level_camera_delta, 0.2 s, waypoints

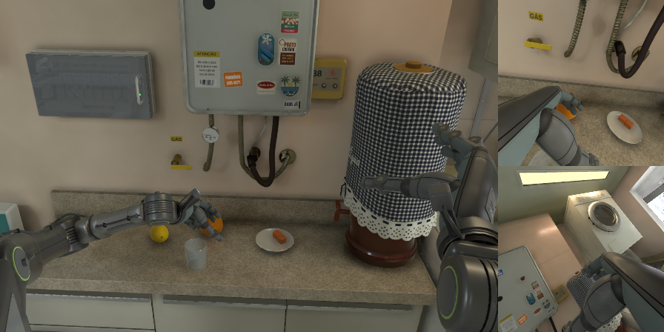R 228 248 531, -38 15 91, 82 -40 41, 114, tips 18 -13 147, 25 124 148, 5 125 149, -15 125 145, -33 123 122. L -92 738 1064, 67 74 12, 18 0 -98, 92, tips 18 -1 148, 28 -110 149, 8 -111 149, -11 -48 78, -26 -46 71. Camera 854, 1 44 90, 100 -1 0

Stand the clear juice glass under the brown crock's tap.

R501500500500500500500 L455501474501509492500t500500500i500500500m500500500l500500499
